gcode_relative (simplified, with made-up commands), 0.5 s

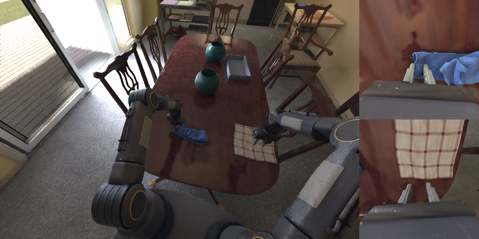R 559 -255 872, 0 0 -100, 17 -98 0, 38. L 603 233 745, -1 -8 -100, -18 -98 8, 23. Base. Camera 46 24 1577, 59 20 -78, 32 -95 0

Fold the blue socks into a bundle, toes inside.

T2 G91 G1 X-2.6 Y-16.5 Z-0.4 A0.1 B0.0 C0.0 S6.8
